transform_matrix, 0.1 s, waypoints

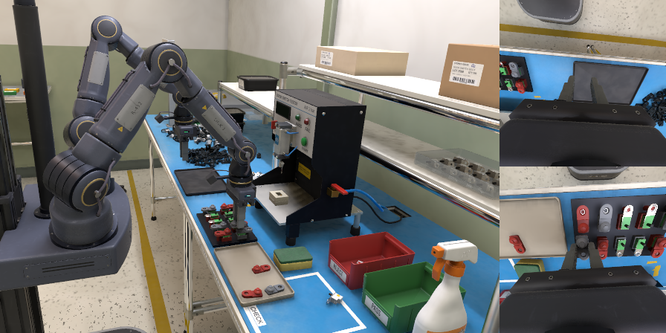R 481 -113 66, -1 0 -100, -6 100 0, 21. L 389 271 153, 0 0 -100, -2 100 0, 30. Base. Camera 140 -1120 622, 32 88 -34, 94 -33 5
right matrix: -0.998 -0.062 -0.005 0.481 -0.062 0.998 -0.005 -0.113 0.005 -0.004 -1.000 0.066; gripper: 0.021
left matrix: -1.000 -0.018 0.004 0.389 -0.018 1.000 0.001 0.271 -0.004 0.001 -1.000 0.153; gripper: 0.030
base: 0.000 0.000 0.000

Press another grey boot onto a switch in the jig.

right matrix: -0.997 -0.076 -0.004 0.488 -0.076 0.997 -0.001 -0.081 0.004 -0.001 -1.000 0.066; gripper: 0.000
left matrix: -1.000 -0.019 -0.003 0.389 -0.019 1.000 -0.004 0.271 0.003 -0.004 -1.000 0.153; gripper: 0.031
